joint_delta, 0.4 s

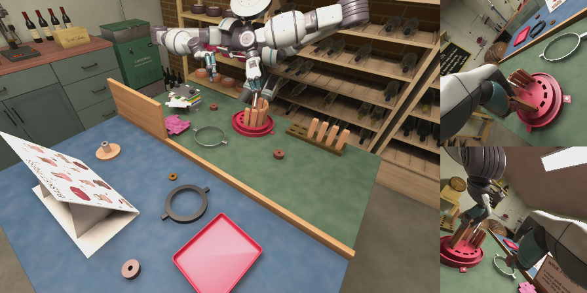R joints 129 47 -86 130 29 -28 68, 654 107 194, 38 60 -71, 39 59 71, 24, tips 21 27 153, 22 89 154, 8 54 93. L joints 7 129 40 136 78 -95 103, 582 328 140, -8 28 -96, -78 -62 -12, 0, tips 22 -47 153, 24 -72 154, 9 -55 79. Torso joints 272. Base. Camera 1450 779 660, -58 -45 -67, -62 79 1

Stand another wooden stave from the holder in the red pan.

R500500500500500500500499t500500500i500500500m500500500 L494500497503494503506501t504478492i504522491m500500500 B500500500
